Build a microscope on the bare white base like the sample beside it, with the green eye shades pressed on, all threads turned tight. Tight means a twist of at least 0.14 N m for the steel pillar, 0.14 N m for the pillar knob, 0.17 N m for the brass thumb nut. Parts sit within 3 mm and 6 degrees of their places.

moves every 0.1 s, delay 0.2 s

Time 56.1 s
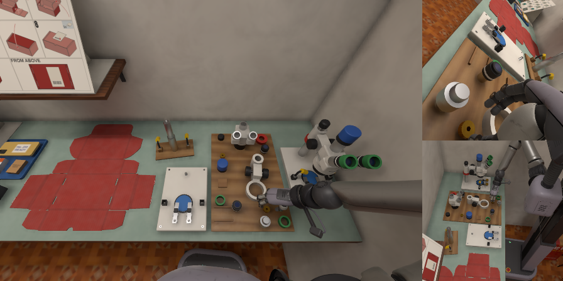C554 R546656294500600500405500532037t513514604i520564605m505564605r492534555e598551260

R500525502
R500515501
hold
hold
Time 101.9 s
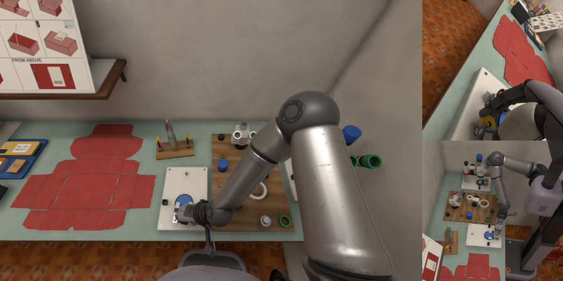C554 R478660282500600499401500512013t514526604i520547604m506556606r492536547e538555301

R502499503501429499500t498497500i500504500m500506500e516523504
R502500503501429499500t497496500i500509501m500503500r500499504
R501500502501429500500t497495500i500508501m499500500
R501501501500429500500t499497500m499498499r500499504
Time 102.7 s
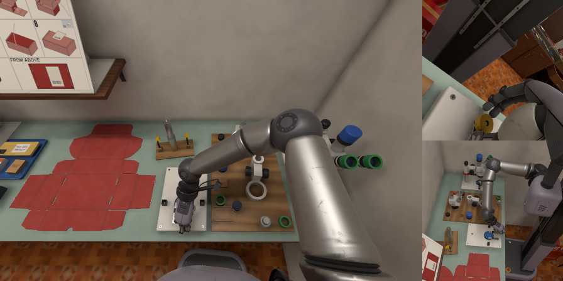C554 R478660283500600501493500400028t512519604i520559605m505560605r492534553e533569303

hold
R501500499500498500500
R500500499
hold
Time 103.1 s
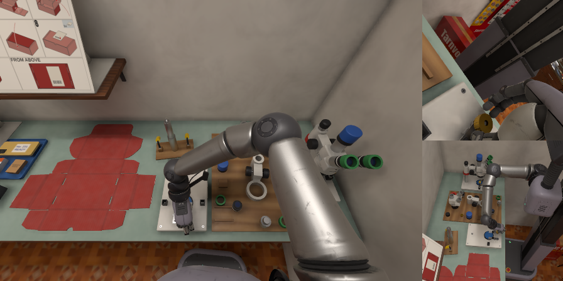C554 R478660283500600500515500401028t512519604i520559605m505560605r492534555e528570303

Rt500504500i500495500m500495500
R499500500
R499501500t500504500
Rt500499500i500495500m500495500
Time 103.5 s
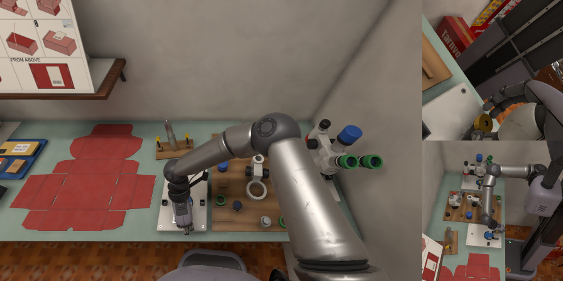C554 R478660283500600500515500401022t512521604i520556605m505556605r492534555e528570303

Ri500495500m500495500
Ri500495500m500495500
Rt500501500i500499500m500499500
Rt501515497i499494498m500494497r500500499
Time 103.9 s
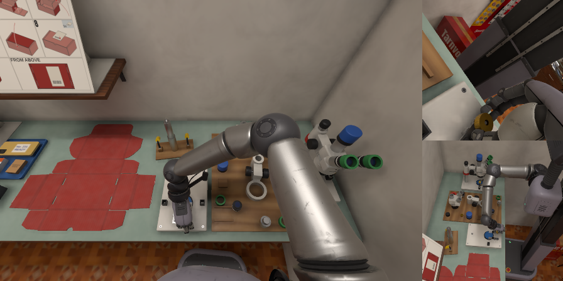C554 R478661283500600500515500401019t512520604i520551606m505552606r492534555e528570303

R499500500500504500500t503528490i498488495m499488494r500500497
R499499500500511500500t504535484i497484492m499484491
R499499499500517500500t504532485
R500499498500521500500t504533485i496483493m500482491r500500498
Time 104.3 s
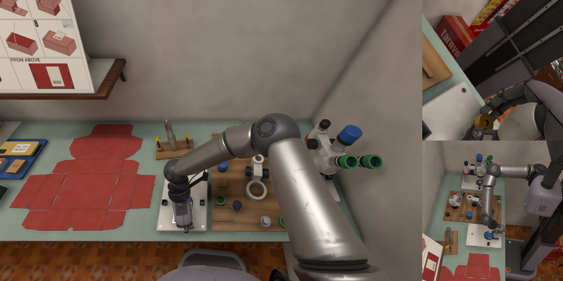C554 R478661283501600500513500401015t513524604i521550605m505552605r492534554e528570303

R499499498501522500500r500500498
R499499498500523500500r500500498
R498499499500523500500t507533484r500500498
R498499499500523500500
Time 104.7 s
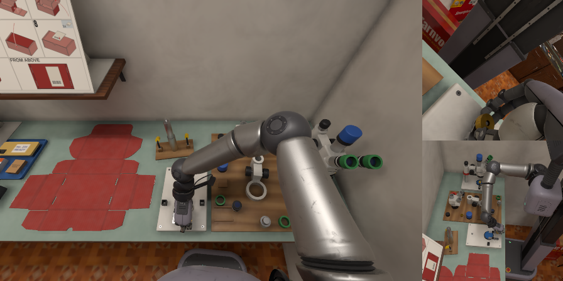C554 R478661283501600500489500401013t509524604i518550605m502550605r492534551e532569303

R497499499500519500500r500500498
hold
R497499500
Rt512534484r500501499
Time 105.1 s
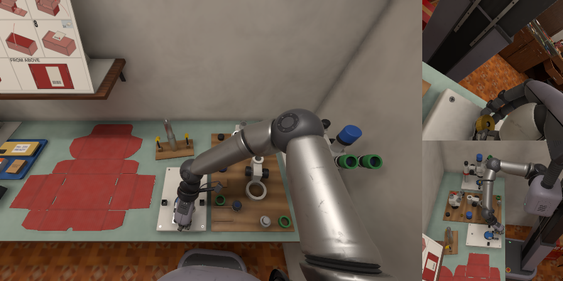C554 R478661282501600500465500406013t506524604i518549605m501551605r492534549e537567303

hold
hold
R497499500501508500500
R497499500501516500500r500501499
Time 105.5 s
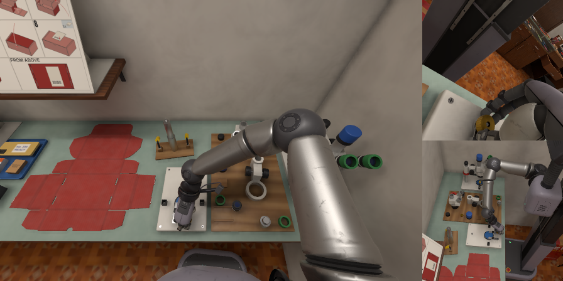C554 R478661282501600499464500407013t507524604i518549605m501551605r492535548e538567303

R497499500501522500500
R497499500500524501500
R497499501500525501500
R497499501500524500500t514534483
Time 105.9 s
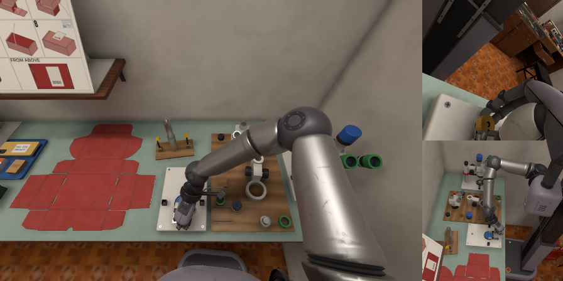C554 R478661282501600500446500416013t506524604i518548605m501551605r492536547e541565303

R498499501500517500500
hold
hold
Rt517533484
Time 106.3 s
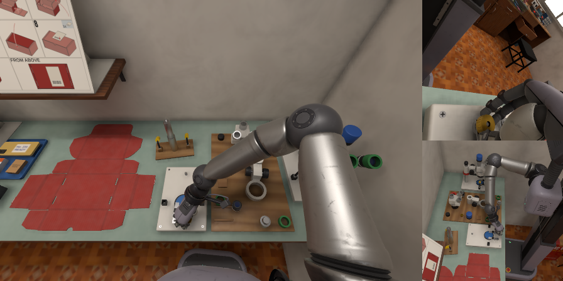C554 R478661282500600499430500429012t504525603i518548605m501551605r492536547e543564302

hold
hold
R498498501501499500500t510518495i499492497m502490496
R498497502501498500500t499500500i500499500m500499500
R498497502501497500500t500499500i500502500m500501500
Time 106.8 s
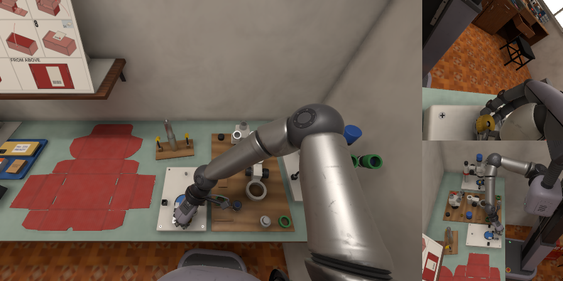C554 R478661282500600499429500429012t504525603i519548605m501551605r492536547e543564302

R499498502501494500500i499500500m500500499
R499499502500481500500t501500499i499501499m500501499
R499499501500466500500t501498500i499501500m499502500
R499499501500455500500t504494500i500507499m500508500r500499503
